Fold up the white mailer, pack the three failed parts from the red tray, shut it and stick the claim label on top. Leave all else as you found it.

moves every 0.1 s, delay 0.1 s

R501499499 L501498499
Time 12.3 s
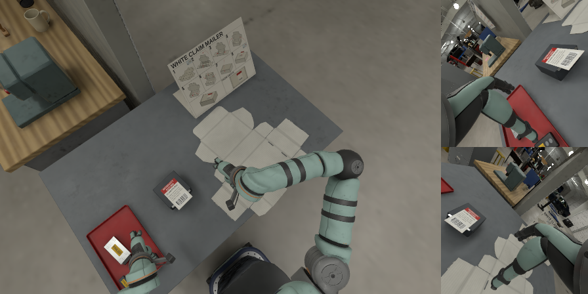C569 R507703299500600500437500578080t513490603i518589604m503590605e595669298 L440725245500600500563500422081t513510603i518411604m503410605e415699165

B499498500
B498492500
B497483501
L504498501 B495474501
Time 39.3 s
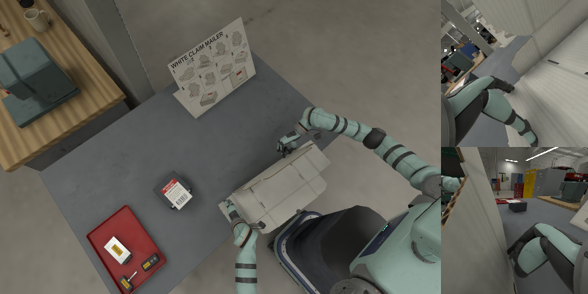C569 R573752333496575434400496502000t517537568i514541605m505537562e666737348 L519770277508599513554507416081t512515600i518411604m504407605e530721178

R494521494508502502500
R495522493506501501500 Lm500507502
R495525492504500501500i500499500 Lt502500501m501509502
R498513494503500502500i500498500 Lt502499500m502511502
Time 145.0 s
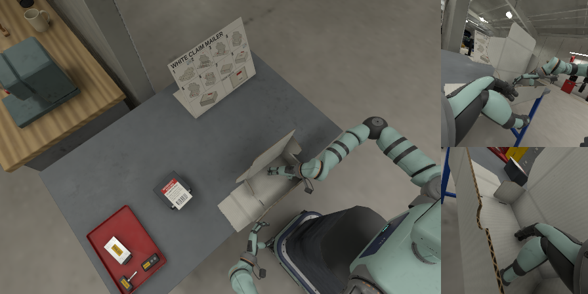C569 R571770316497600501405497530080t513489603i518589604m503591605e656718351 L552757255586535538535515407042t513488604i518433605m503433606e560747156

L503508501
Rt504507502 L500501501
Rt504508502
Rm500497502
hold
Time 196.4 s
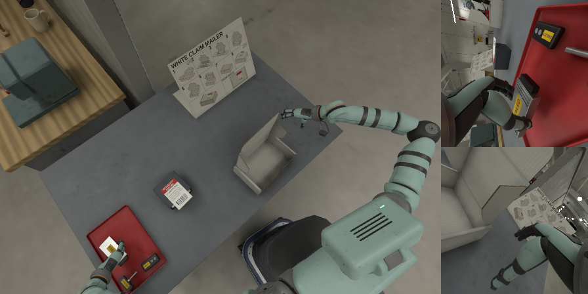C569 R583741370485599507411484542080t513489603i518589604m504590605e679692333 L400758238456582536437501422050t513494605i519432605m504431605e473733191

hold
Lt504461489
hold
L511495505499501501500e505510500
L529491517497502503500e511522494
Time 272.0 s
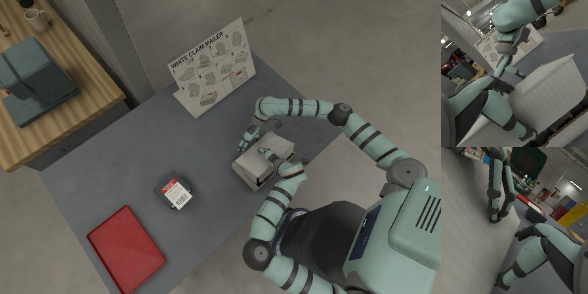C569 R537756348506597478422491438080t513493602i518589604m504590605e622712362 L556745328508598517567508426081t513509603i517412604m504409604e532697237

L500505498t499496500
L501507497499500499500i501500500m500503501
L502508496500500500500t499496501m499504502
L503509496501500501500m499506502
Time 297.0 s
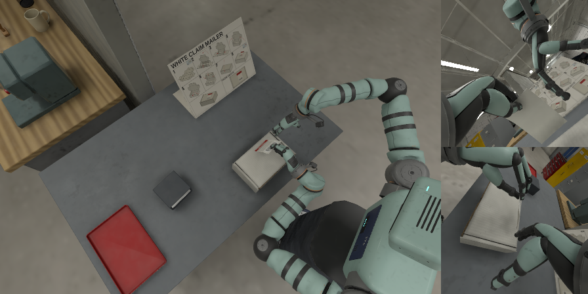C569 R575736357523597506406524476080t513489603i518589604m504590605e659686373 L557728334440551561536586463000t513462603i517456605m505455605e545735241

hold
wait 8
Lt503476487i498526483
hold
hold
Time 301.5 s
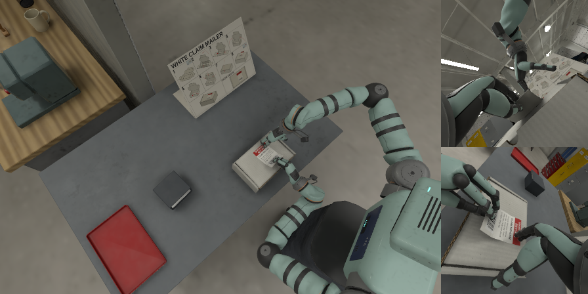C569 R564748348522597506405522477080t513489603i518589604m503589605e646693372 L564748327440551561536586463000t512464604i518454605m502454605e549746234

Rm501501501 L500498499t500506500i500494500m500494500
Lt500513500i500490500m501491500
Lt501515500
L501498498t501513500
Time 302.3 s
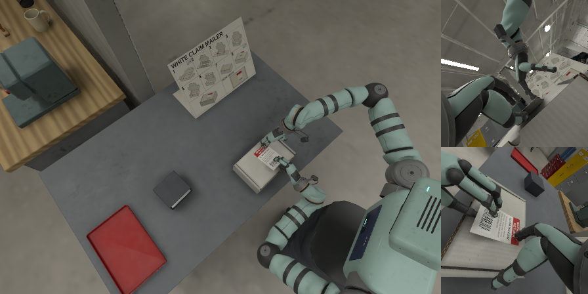C569 R563748348521598505405522477080t513489603i518589604m505588605e646693372 L565747325440551561536586463027t514483604i518444605m503444605e550747234

Rm498504500 L521500475t499495501e507512492
L520507476t499494501e510516489
L512505485e506510493
Rm498504500
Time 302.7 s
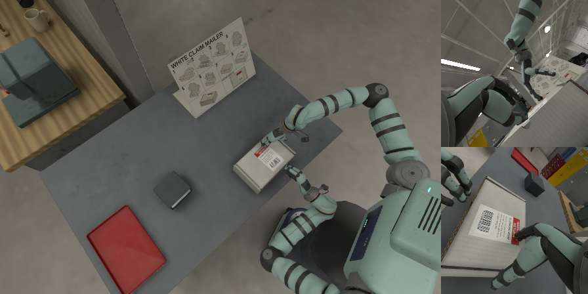C569 R564748348521598505405522477080t513489603i518589604m505588606e646693372 L574747315440551561536586463024t513480605i518444605m503444605e553753230

L500500499
hold
Rm498505500
hold
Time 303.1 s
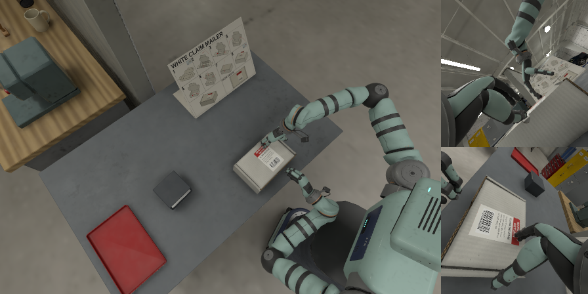C569 R564748348521598505405522477080t513489603i518589604m504589605e646693372 L575748313440551561536586463022t513478605i518444605m503444605e554754230

Rm498505500 L499499500
hold
hold
Rm498505500
hold
Rm498506499
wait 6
Rm497506499
hold
hold
Rm498506500
hold
hold
hold
hold
Rm498507499
hold
L500504500
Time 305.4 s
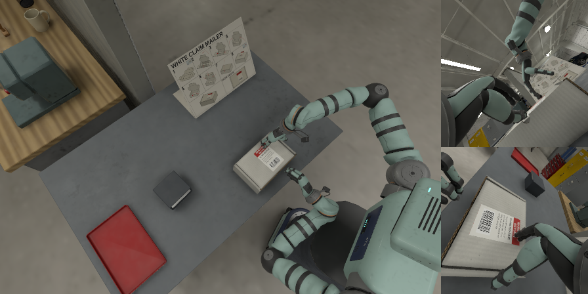C569 R564748348521598505405522477080t513489603i518589604m503589605e646693372 L575748314440551561536586463022t513478605i518444605m503444605e553754230

L502516500500499500500
L503525500500498500500
L500525501
L497520503e501501499
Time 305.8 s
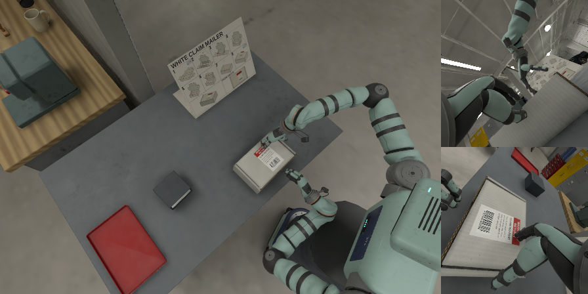C569 R564748348521598505405522477080t513489603i518589604m503590605e646693372 L576754314439551560536586464022t513478605i518444605m503444605e556756228

L496511504500500499500e498498502
R502503498 L496503503
R507503492501499498500
R513502486501498497500m499506500
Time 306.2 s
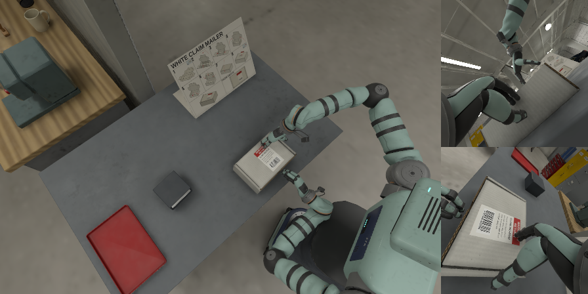C569 R564748347521598505405522477080t513489603i518589604m502590605e646693372 L575760315439551560537586464022t513478605i518444605m503444605e556757229

R518503480500498497500 L500499499
R521503477m504499501
R522503477m505495502
R521503478m504492502
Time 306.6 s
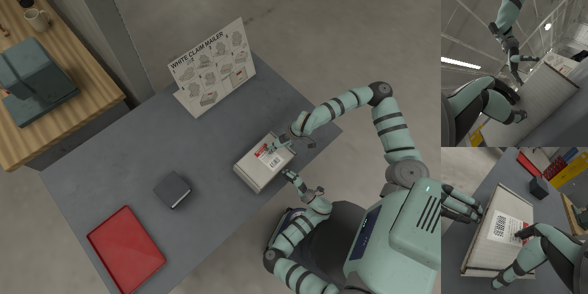C569 R570749340521598507406522475080t512489603i518589604m499599603e650691373 L574760316439552560537586464022t513478605i518444605m503444605e556757229

R520503479m504491503
R517501483m504490503
R510496490m505490503
R498491499m504491502
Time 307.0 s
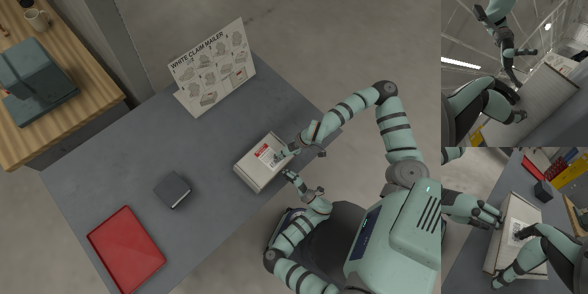C569 R578749332521597507406522475080t512489603i518589604m502594605e653690373 L574760316439552560537586464022t513478605i518444605m503444605e556757229

R477487511m500498500
R460489519m498502499
R454498522
R459504520m499502499
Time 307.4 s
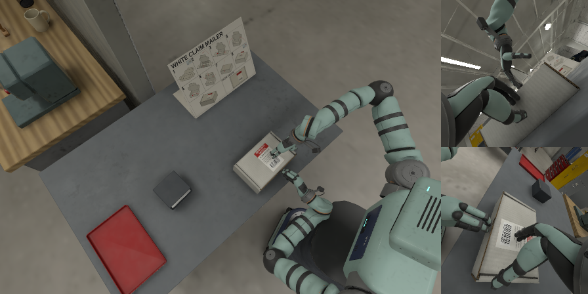C569 R570745336524597506406524475080t513489603i518589604m505588606e647690372 L574760316439552560537586464022t513478605i518444605m503444605e556757229

R477508511
R496509501
R508505492
R514503485
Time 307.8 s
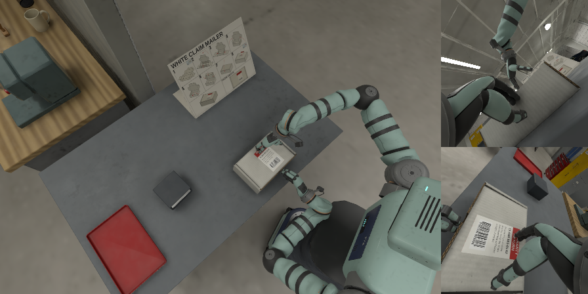C569 R558748342524597506406524475080t513489603i518589604m503590605e639694370 L574760316439552560537586464022t513478605i518444605m503444605e556757229

R517503481
R519503479
R521503478e506495501
R521503478m502498502
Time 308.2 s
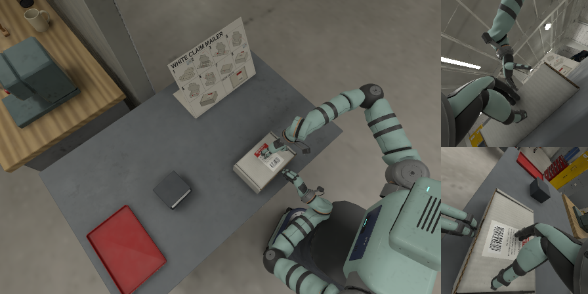C569 R565749335522597507406523475080t513489603i518589604m502591604e642693371 L574760316439552560537586464022t513478605i518444605m503444605e556757229

R520502479m503497502
R517501482
R510496489
R504492496m502497501
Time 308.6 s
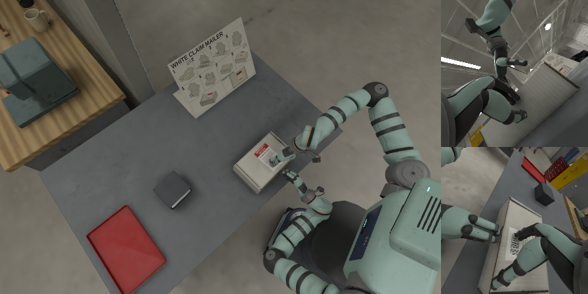C569 R573749327522597507406523475080t513489603i518589604m503591605e645691372 L574760316439552560537586464022t513478605i518444605m503444605e556757229

R501493498m500499500
Rm499501499
hold
hold
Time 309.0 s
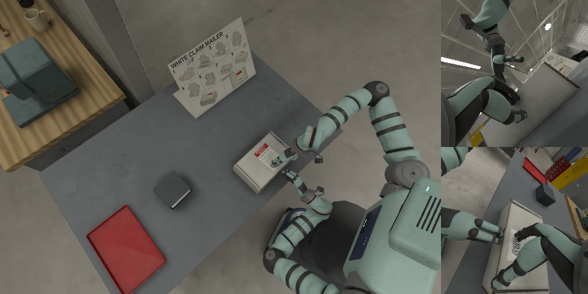C569 R573747326523597506406524475080t513489603i518589604m504589605e645689371 L574760316439552560537586464022t513478605i518444605m503444605e556757229

hold
hold
L501498498
R500499499
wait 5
R505480503 L492493481t500505500i500495500m501495501
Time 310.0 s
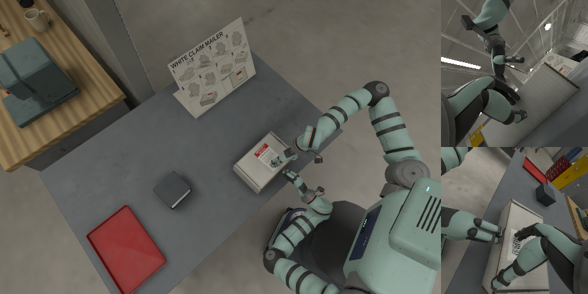C569 R573747326524597506406524475080t513489603i518589604m504589605e645689371 L575760316439552560537586464022t513478605i518444605m503444605e556757228

R512464509 L484487463t500510500i500490500m501489501e478497470
R520468516 L476484460t500515500i500485500m500485500e473491466
R528478524 L470483465t500515500i500486500m500485500e471485466
R532484529 L466482469e471480465
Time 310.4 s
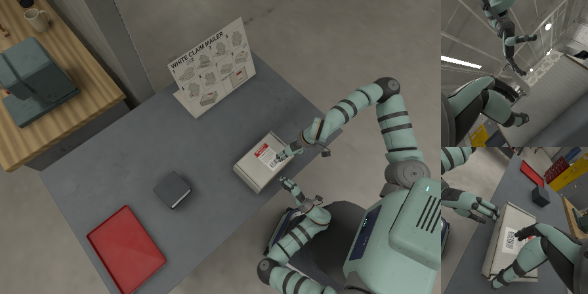C569 R578737330523597507406524475080t513489603i518589604m504590605e653684372 L568756304439552560537585464040t513487605i518434605m504434606e548755218

R533488530 L464483472e472476464
R533488530 L461485474e473472464
R533487529 L459487475i500499500e476467463
R533487528 L458488477e479464463
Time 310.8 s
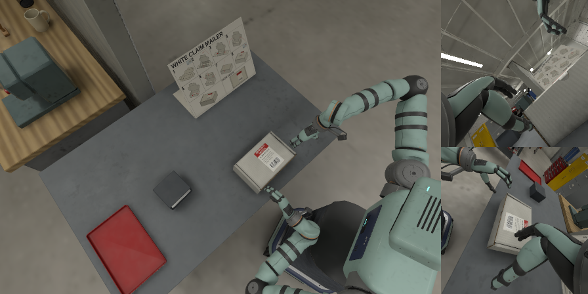C569 R592731344523597506406524475080t513489603i518589604m504590605e674680370 L552749291439552560537585464060t512497605i518425605m504424606e536744202

R531488527 L461488479e484464467
R520493517 L476493487
hold
hold
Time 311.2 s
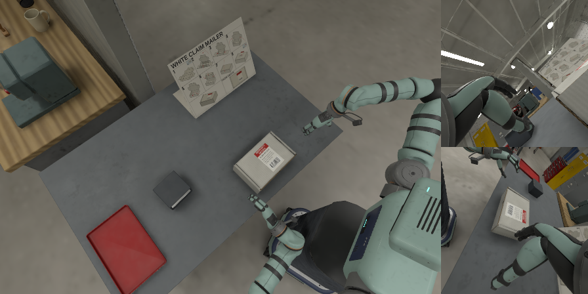C569 R604727355523597506406524475080t513489603i518589604m504590605e688677365 L537745283439552560537586464060t512497605i518424605m504424606e529730188

hold
hold
L501498498
hold
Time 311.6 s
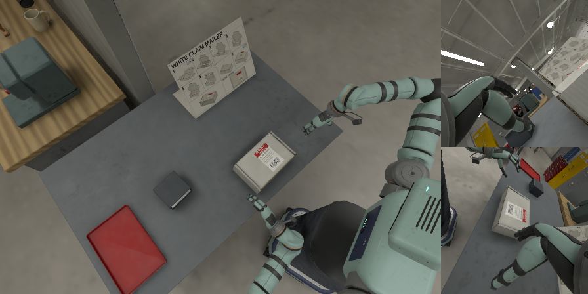C569 R604727355524597506406524475080t513489603i518589604m504590605e688677365 L536745283439552560537586464060t512497605i518424605m504424606e529731188

hold
hold
hold
hold
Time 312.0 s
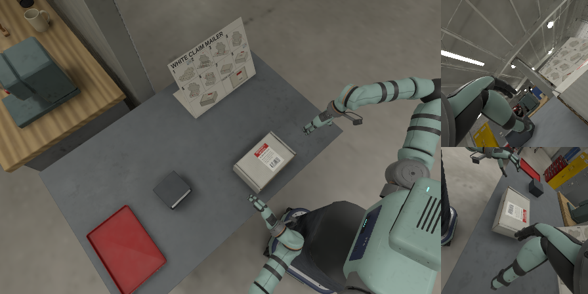C569 R604727355524597506406524475080t513489603i518589604m504590605e688677365 L536745283439552560537586464060t512497605i518424605m504424606e529731188

hold
hold
hold
hold
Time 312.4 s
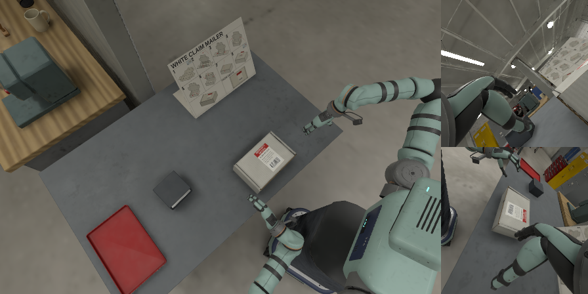C569 R604727355524597506406524475080t513489603i518589604m504590605e688677365 L536745283439552560537586464060t512497605i518424605m504424606e529731188

hold
hold
hold
hold
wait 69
done
